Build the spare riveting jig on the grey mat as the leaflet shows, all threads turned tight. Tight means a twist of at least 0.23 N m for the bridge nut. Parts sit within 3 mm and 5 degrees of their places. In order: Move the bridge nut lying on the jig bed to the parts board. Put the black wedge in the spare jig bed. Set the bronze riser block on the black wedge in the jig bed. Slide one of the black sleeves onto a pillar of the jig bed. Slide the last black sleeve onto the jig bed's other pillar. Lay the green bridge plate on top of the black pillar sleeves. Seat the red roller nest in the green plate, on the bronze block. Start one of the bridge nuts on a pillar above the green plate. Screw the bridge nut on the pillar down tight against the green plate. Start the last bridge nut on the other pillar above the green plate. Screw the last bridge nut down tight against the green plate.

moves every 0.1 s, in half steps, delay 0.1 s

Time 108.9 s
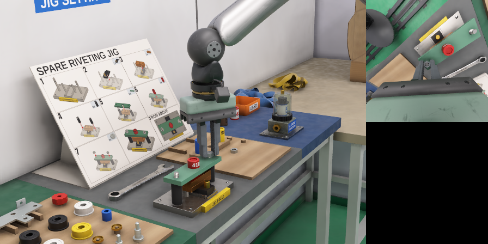C518 R505601520500600500402500482016e581502549

R500500500501608502500
R500500500501608502500
R500500500500610500500
R498500501500610500500
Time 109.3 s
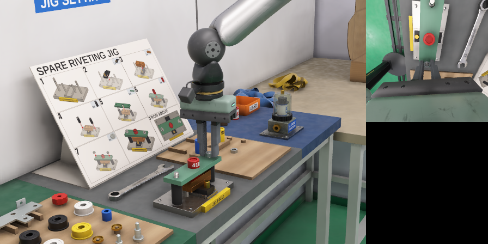C518 R506601520500600500414500552016e582501544

R498500501500610500500
R498500501500610500500
R498500501500610500500
R498500501500608500500
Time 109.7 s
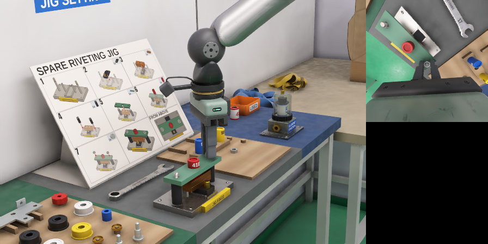C518 R506601520500600500482500598016e584500537

R498500501500608500500
R498500501500610500500e508504462
R498500501500610500500
R498500501500610500500
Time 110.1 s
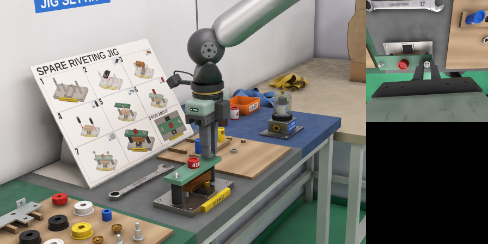C518 R506601520500600500569500573016e586501528

R498500501501608502500
R498500501503610501500
R500500500500610500500
R500500500500610500500
